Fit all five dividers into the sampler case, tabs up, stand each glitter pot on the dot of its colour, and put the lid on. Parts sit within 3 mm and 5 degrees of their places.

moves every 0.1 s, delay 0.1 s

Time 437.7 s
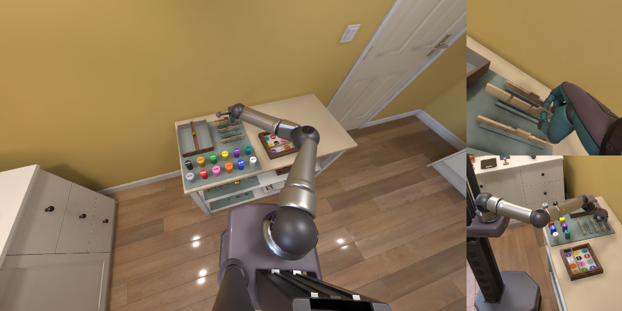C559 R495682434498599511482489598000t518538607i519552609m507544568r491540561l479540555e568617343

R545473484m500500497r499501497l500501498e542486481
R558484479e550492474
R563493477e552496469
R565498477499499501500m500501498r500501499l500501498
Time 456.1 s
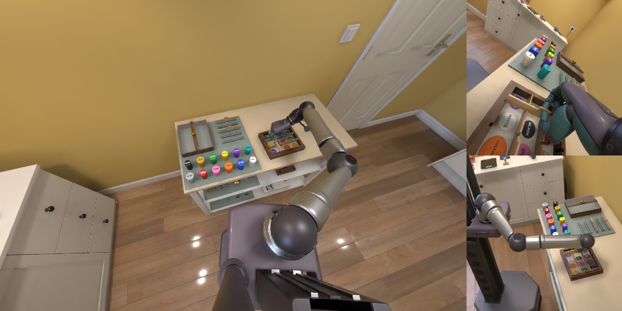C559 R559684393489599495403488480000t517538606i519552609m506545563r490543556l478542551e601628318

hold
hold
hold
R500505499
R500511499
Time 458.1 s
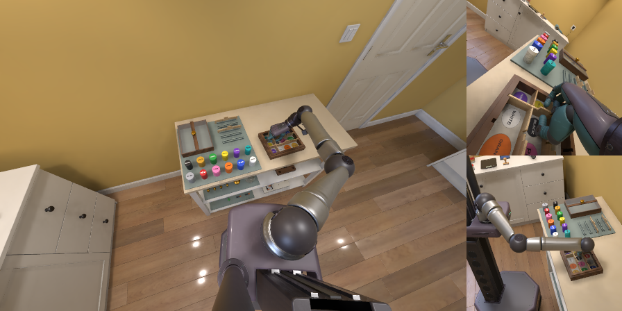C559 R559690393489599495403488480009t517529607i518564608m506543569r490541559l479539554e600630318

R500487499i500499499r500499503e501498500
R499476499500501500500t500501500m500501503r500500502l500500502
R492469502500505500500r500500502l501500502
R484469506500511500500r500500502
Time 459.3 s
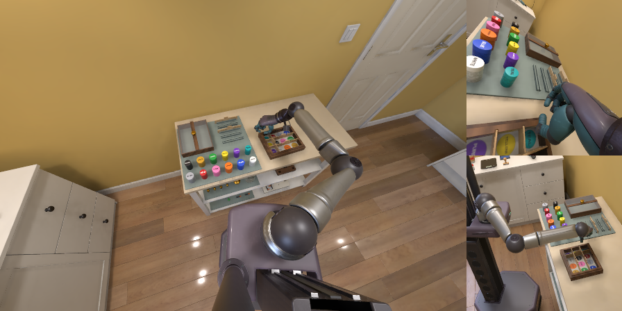C559 R539679402489599500404489527007t518531607i518563608m506544574r490540566l479539560e603627315

R464499514501524500500e497492506
R464499513501524500500e496487508
R464499513501524500500
R464499513501524500500
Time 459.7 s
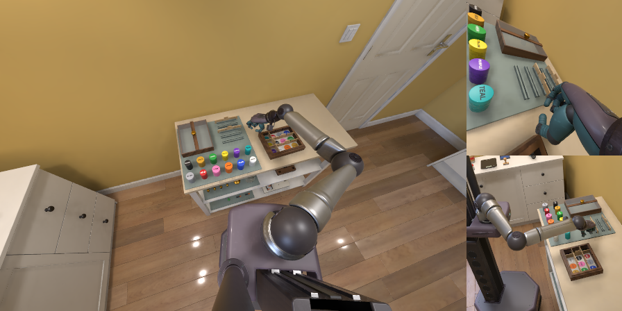C559 R527679407490599504415489552007t518531607i518563608m506544574r490540566l479539560e603624317

R464499514501525500500e484467522
R464499514501525500500e479462525
R464499514501524499500e473463527
R464499514501524499500e468468528
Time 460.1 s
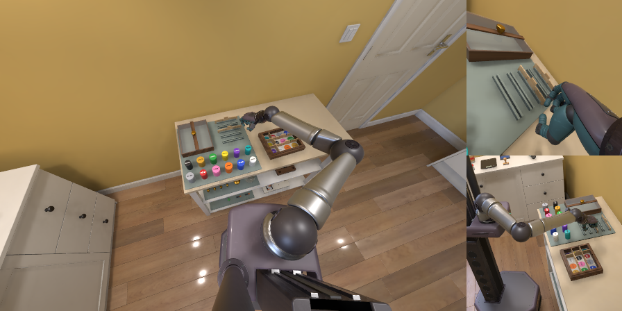C559 R516679412492599506433490574007t518531607i518563608m506544574r490540566l479539560e598613324

R464498514501524500500e466479527
R464499514501524500500e463490527
R464498514501525500500e463500525
R465499514501524500500
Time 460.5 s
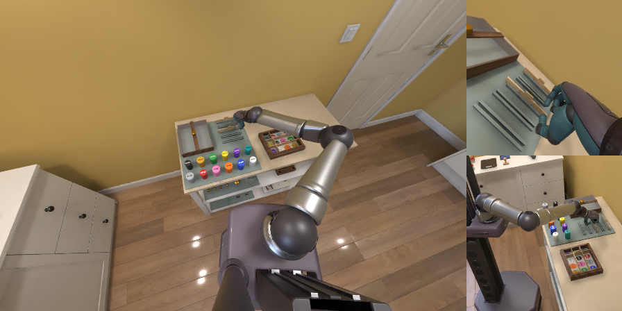C559 R504679417495600509456490589007t518531607i518563608m506544574r490540566l479539560e587605333

R469501513501522500500
R474505510500519500500
R483510506500513500500
R491513503
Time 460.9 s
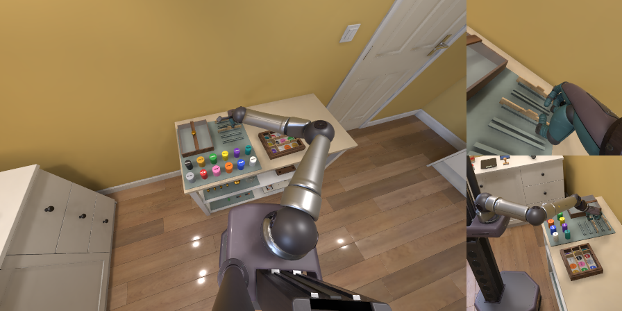C559 R494680422497599510479490597007t518531607i518563608m506544574r490540566l479539560e575606340

R498512501
R500508499
R501504499
R500502499
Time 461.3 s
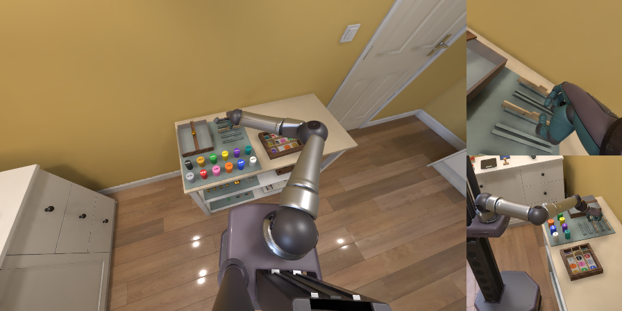C559 R492683422498599510482490598007t518531607i518563608m506544574r490540566l479539560e571609342

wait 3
R501499499
hold
R502499499
R502499499
R502499499
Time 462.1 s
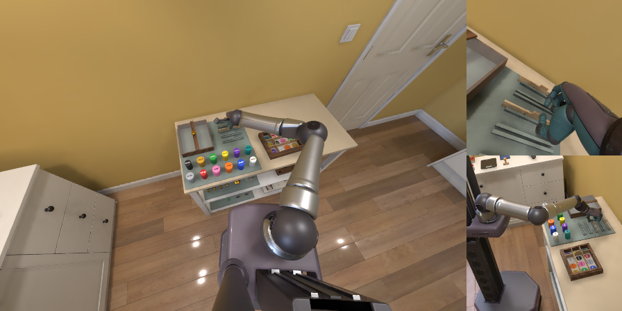C559 R492684422498599510482490598007t518531607i518563608m506544574r490540566l479539560e571609342

hold
hold
R501505498500500499500
R501512497501500499500t500505500i501495500
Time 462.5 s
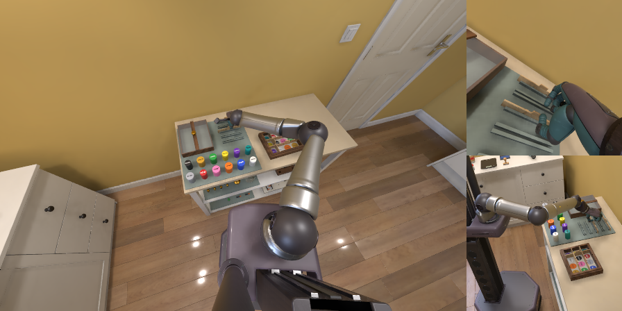C559 R493684422498599510482490598007t518531607i518563608m506544574r490540566l479539560e572609342

R501516497
R500515498i500495500e499514500
R500510498i500495500e499510500
Ri500495500
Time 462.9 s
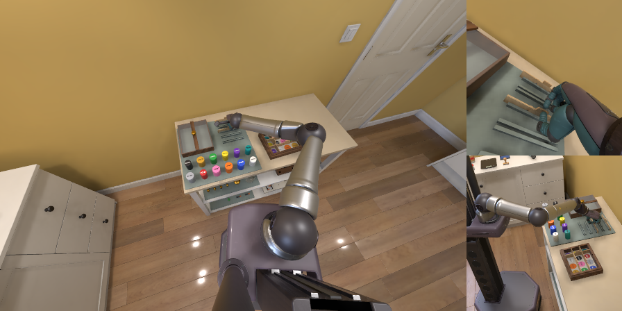C559 R493689422498599511482489598000t518536607i518558608m506544574r490540566l479539560e571611342

Rt500501500i501495500
R501500499t500503500i501495500
hold
Rt500503497i500496497
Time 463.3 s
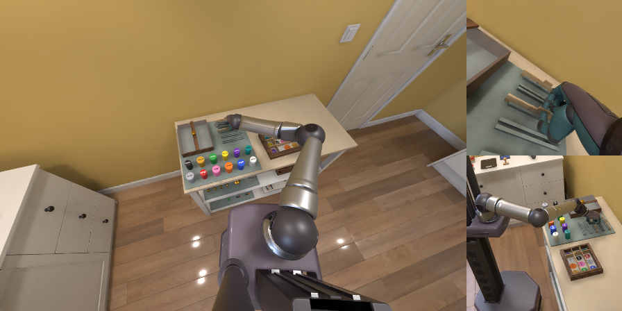C559 R493690422498599511482489598000t518537607i519553608m506544574r490540566l479539560e571613342

Rt501512491i502489491m500500497r500500497l500501498
Rt503520486i504482485l501500497
R500494499t504521485i505481484m500500497r500500497l501500497
R500486499t503522485i504479484m500500497r500500497l501501498
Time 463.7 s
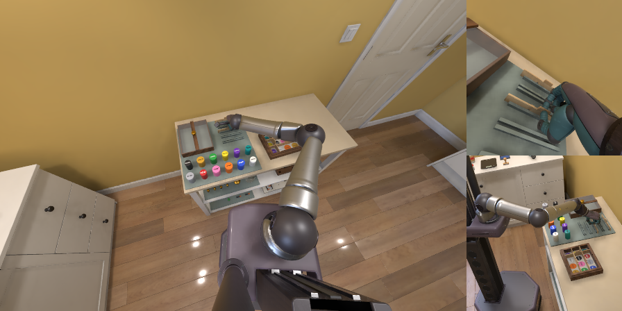C559 R493690422498599511482489598000t518537606i519552608m506544571r490540563l479539557e571613342

R501474499i505479484m500500497r500500497l500500498
R501464499m500500497r500500497l500500498
R507460497500497500500i505480483m500500497r500500497l500500498e511478495
R517463494500490500500e525479487
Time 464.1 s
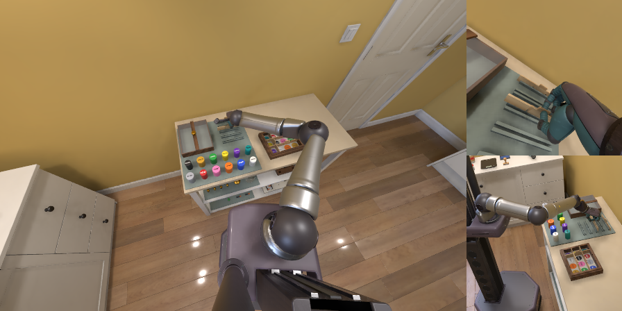C559 R493682422498599511482489598000t517537607i519552608m507544568r490540560l479540554e572608342

R529472490500484500500i505480482m500500497r500501498l500501498e535483481
R537483488500479500500e541489476
R540492487500477500500m500500497r500501498l500501498
R541497486499476500500
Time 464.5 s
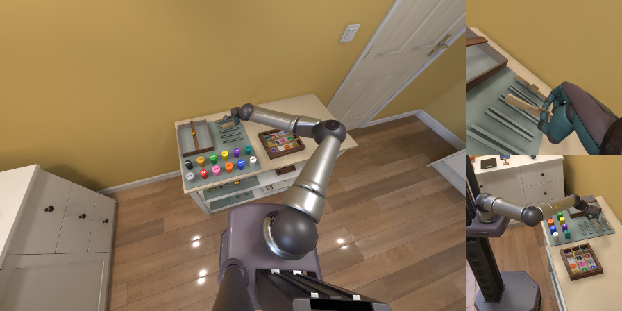C559 R502673419497599510464489593000t517537607i519552608m507544564r491541558l479541552e582602337

R542499486499476501500e536504473
R542499487500476501500t504523484m500501499r499501499l500501499e535515472
R542499487500476501500e533528472
R541499487500476501500e529535473
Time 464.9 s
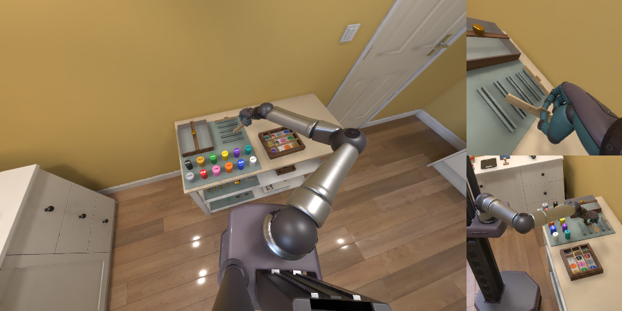C559 R516673415494599508440490580000t517537607i519552608m507545562r490541556l478542551e594602327

R540499486500476501500r500502500e523538476
R540499486501475500500e518537478
R540499486501475500500e513533481
R541499487500475500500e508526486
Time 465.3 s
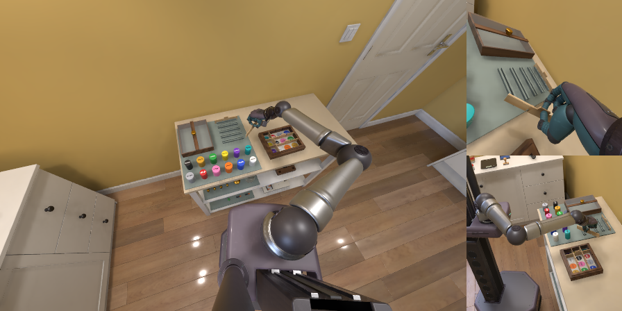C559 R529673410492599507421489560000t517538607i519552608m507545562r490543556l478542551e603614319

R540500487500476500500e504521491
R540500487500476500500
R540500486500476500500
R541499486499476500500
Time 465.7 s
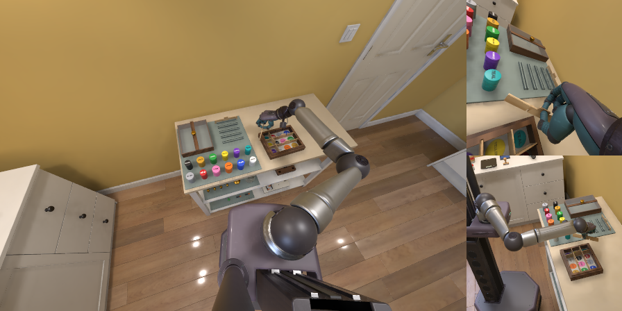C559 R543673406490599505407489536000t517538607i519552608m507545562r490543556l478542551e605622314

R541499486499476500500
R540499487500476500500e494501509
R540499487500476500500e493499509
R539499487500476499500e491497513
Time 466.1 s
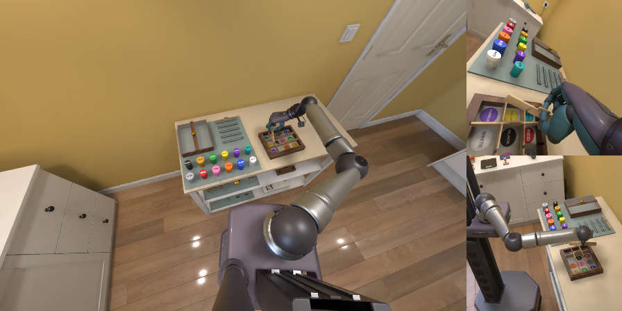C559 R556673401489599502401489509000t517538607i519552608m507545562r490543556l478542551e605623314

R537502488500477499500
R531507489499480499500
R523512492499486499500
R513515495499492499500
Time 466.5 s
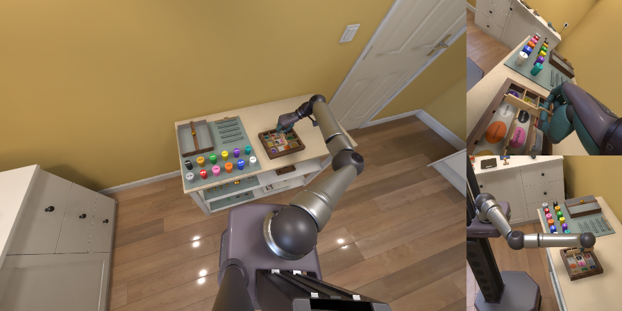C559 R568675397488599499402488484000t517538607i519552608m507545562r490543556l478542551e602622318

R506514497500496499500
R502511498
R500507499
hold
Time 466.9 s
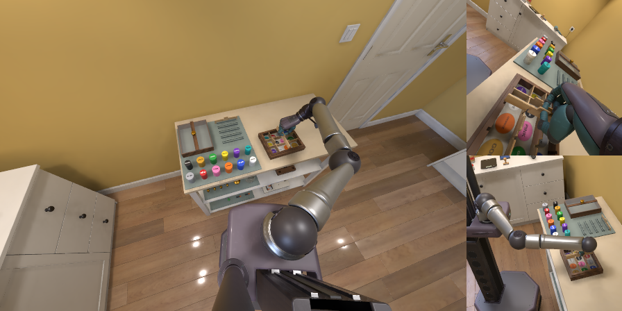C559 R571679396489599498403489479000t517538607i519552608m507545562r490543556l478542551e601623319

hold
hold
R499500499
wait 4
R498499499
hold
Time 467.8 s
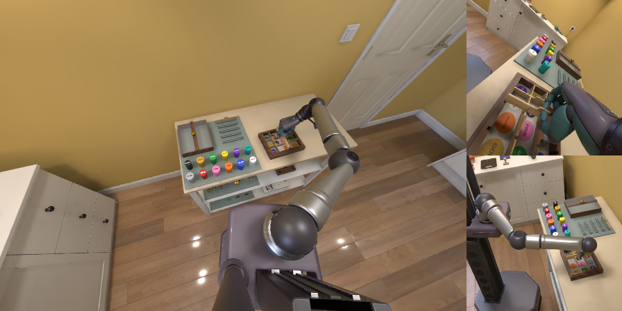C559 R571680397489599498403489479000t517538607i519552608m507545562r490543556l478542551e600624319

hold
hold
hold
R498501500
R497503501501499501500
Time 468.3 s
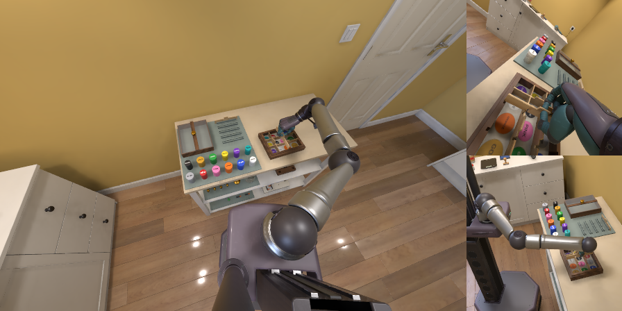C559 R570680397489599498403489479000t517538607i519552608m507545562r490543556l478542551e600624319

R497504501
R498504500
R499503499500500500500
R500504499
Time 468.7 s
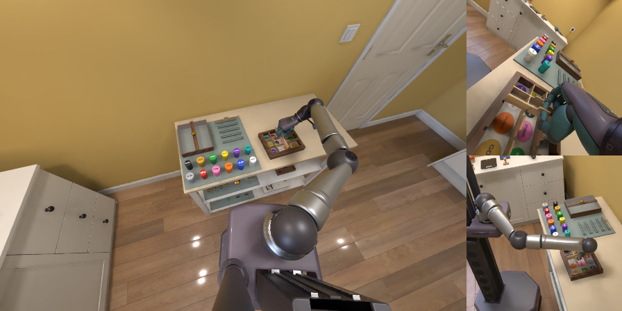C559 R570681397488599499403488478000t517538607i519552608m507545562r490543556l478542551e600625320

R500504499
R500505499
hold
R499503499
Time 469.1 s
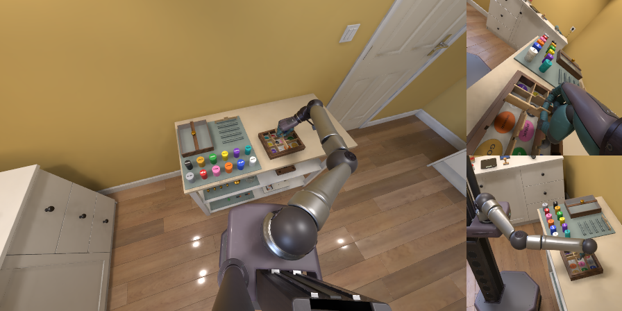C559 R570683397489599498403489479000t517538607i519552608m507545562r490543556l478542551e599625320

R499501499
hold
hold
R499505499
R499512499
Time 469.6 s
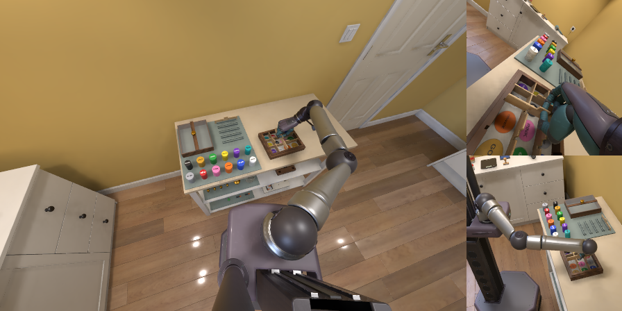C559 R570684397489599498403489479000t517538607i519552608m507545562r490543556l478542551e599625320

R499516499e495512501
R499516499t504522485i505479481e495511502
R499511498
hold
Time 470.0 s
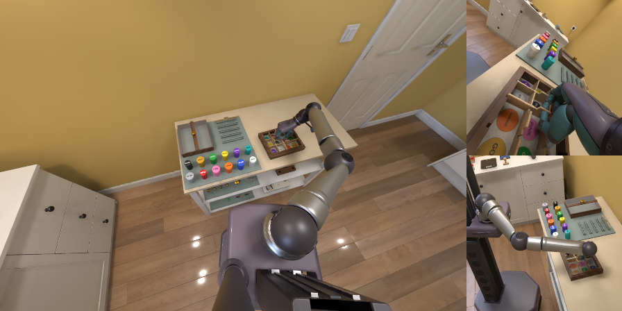C559 R570688397489599498403488479000t517537607i519552608m507545562r490543556l478542551e598628321

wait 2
Rt503517489i504483486
Rt501506497i501494496
Rt500499500i500501500
Rt500497500i500503500
Rt500495500i499506500
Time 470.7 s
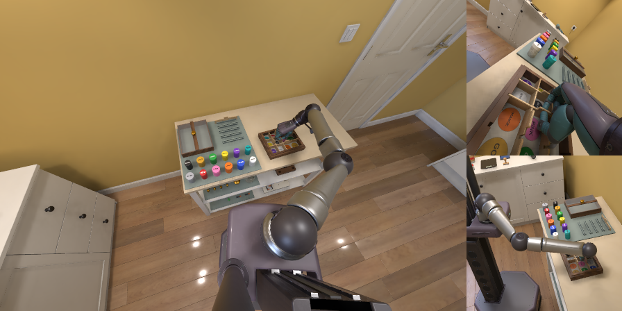C559 R570690397489599498403489479000t517536607i519552608m507545562r490543556l478542551e598629320

Rt500490501i498512500m500499505r500498503l500498504
Rt500493501i499509500m500498507r500499503l500499503
Rt500499500m500499508r500498506l501498506
R500497500t500503499m500500506r500499503l501499503
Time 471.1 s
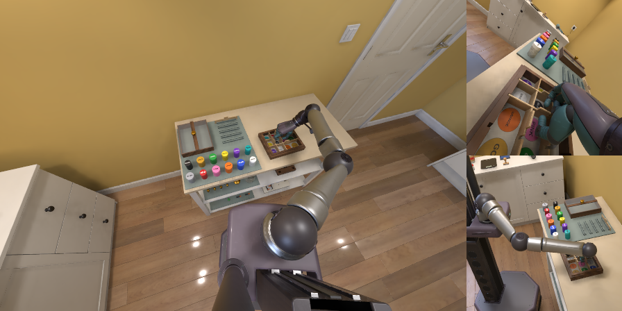C559 R570690397489599498403489479011t517528607i518563608m507543568r490542559l478541554e598629320

R500487500i500500499m500500505l500500503
R498476500500501500500r500500502l500500502
R490469504500505500500
R479469509500511500500r500500502l500500502
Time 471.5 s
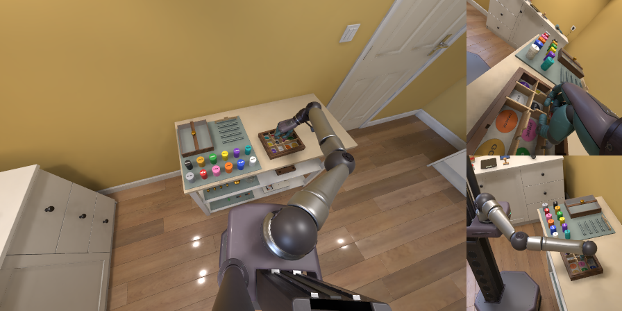C559 R569685397489599498403489479007t517531606i518564607m507543574r490541563l478540558e599627320

R468478515500517500500r500500502e504497496
R461488519500521500500l501500501
R457496521500523500500
R456499522501524500500r500499501
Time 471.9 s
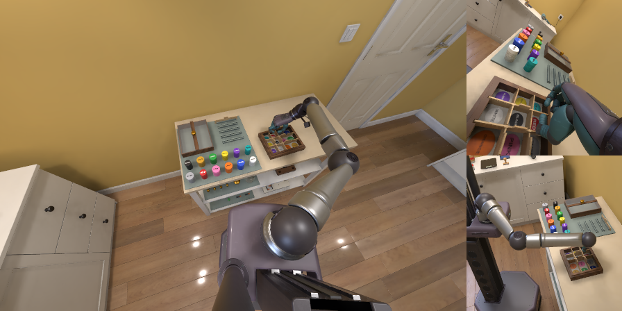C559 R559678403489599500401489498007t517531606i518564607m507543574r490541565l479540559e600625319

R456499522501524500500
R456499522501525500500e497501503
R455499522501525500500e494501507
R455500522501525500500
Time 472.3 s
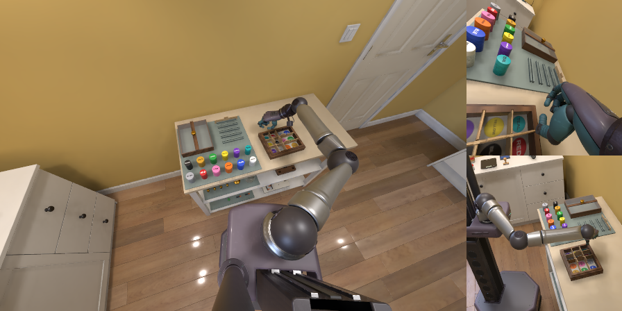C559 R545678411490599503404490526007t517531606i518564607m507543574r490540566l479540559e600625320

R455500522501524500500
R455499522501524501500
R455499522501524501500
R455499522501524500500e480479522
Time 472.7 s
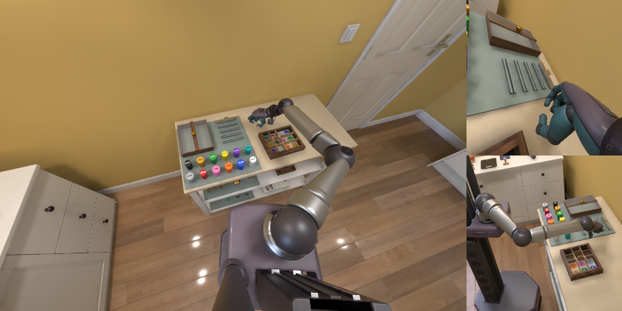C559 R530679419491599506415489552007t517531606i518564607m507543574r490540566l479540559e597622323

R456499522501524500500e476475524
R455499522500524500500e470471526
R456499523500525500500e464466527
R456500523501525500500e456464529
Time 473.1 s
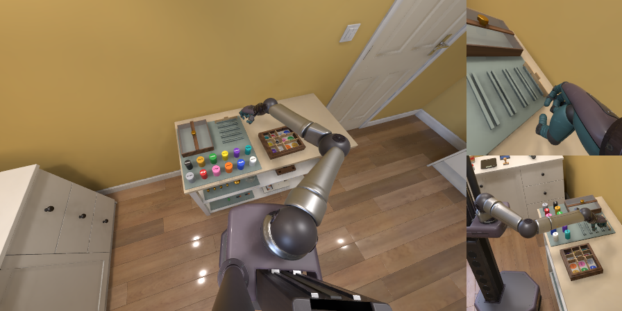C559 R515678426493599507433490573007t517531606i518564607m507543574r490540566l479540559e590614331

R456499523501524499500e450467528
R456499522501524499500e445474527
R455498522501524500500e443483524
R457499522501524500500
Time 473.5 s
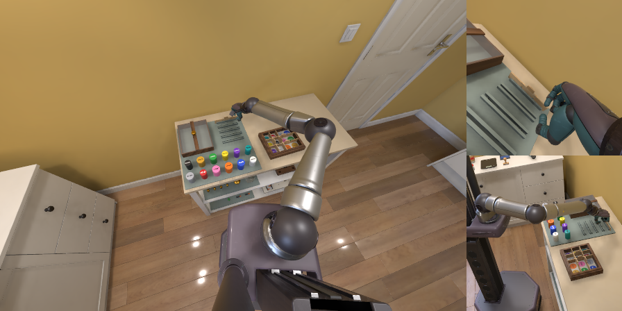C559 R501679434496600508455491589007t517531606i518564607m507543574r490540566l479540559e575603340

R461501520501522500500
R468505517501518499500
R479509511501512499500
R489513506501507499500
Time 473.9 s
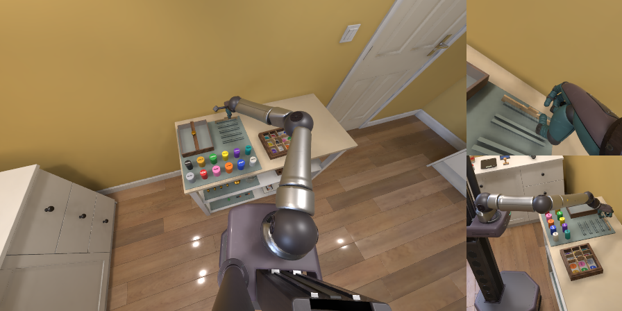C559 R488680441498600510478490597007t517531606i518564607m507543574r490540566l479540559e557602347

R497511502
R500508500
R501504499
R501502499
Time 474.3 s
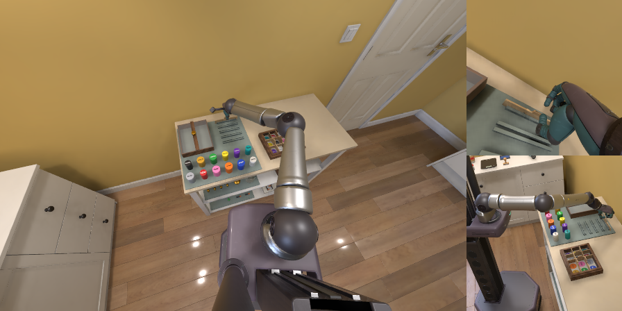C559 R486684442499599510482490598007t517531606i518564607m507543574r490540566l479540559e551604348

hold
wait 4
R502499499
hold
hold
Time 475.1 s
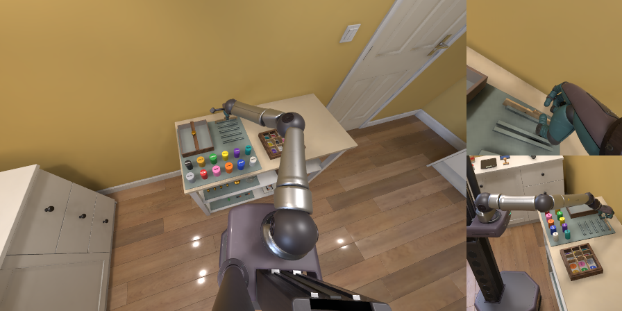C559 R487684442499599510482490598007t517531606i518564607m507543574r490540566l479540559e551604348

hold
R502505499500500501500
R502511500t500505500i500496500
R502515500
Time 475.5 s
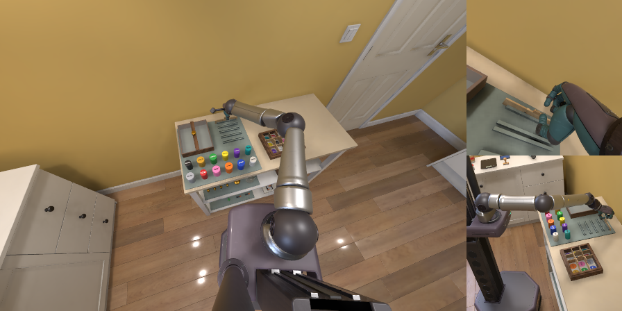C559 R487685442498599510482489598007t517531606i518564607m507543574r490540566l479540559e551604348

R501515499500500501500i500496500e498513501
Ri500495500e500511501
hold
R501501499t500501500i500495500
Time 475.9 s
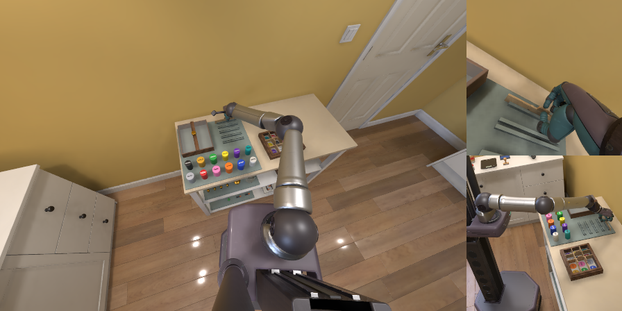C559 R487690442498599510482490598000t517536606i518558608m507543574r490540566l479540559e550608348

Rt500497500i500495500
Ri500495500
Rt501504498i501496498
Rt500504500i500498500
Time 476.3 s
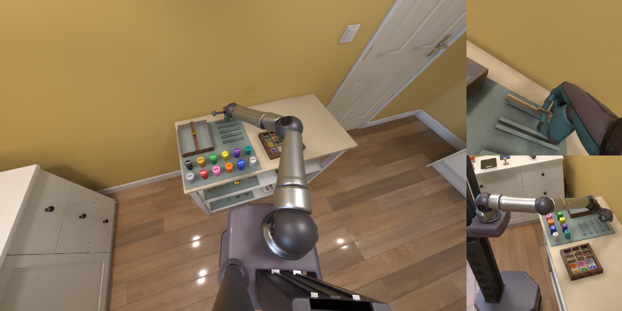C559 R487690442497599510482489598000t517534606i519552608m507543574r490540566l479540559e551609348

Rt501500500i500499500
R501494499t501507496i502490494m500500498r500500499l500500499
R501486499t502516490i504483487m500500497r500500497l500500497
R501474499t503521486i505480483m500500497
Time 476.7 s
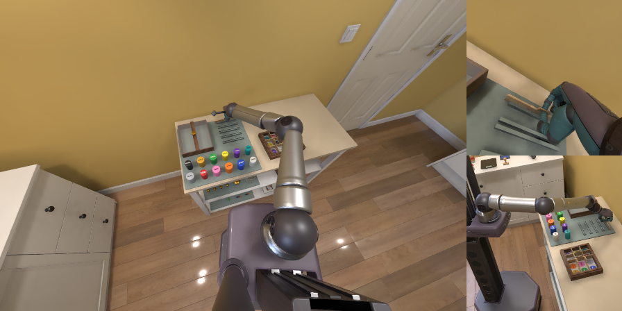C559 R487690442497599510482489598000t518536606i519551608m507543573r490540565l479540559e551609348

R501463498m500500497r500500497l501500497
R509459495500496500500t503522486i505479482m500500497r500500497
R522463490500490500500m500500497r500500497l500500498e534482491
R536473484499484500500m500500497r500500497l500500498e549489486
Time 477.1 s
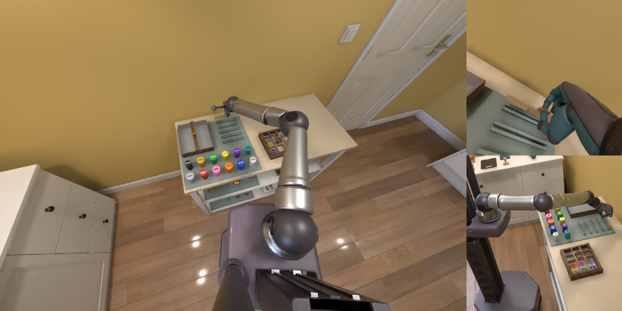C559 R488679442497599510480489597000t518537606i519551608m507543569r490540561l479540555e553602347

R545484481499480500500e557500482
R549493479500477500500t503522485m500500497r500501497l500501498e559510479
R551498478500476501500e559518475
R552499477500476501500e556526473
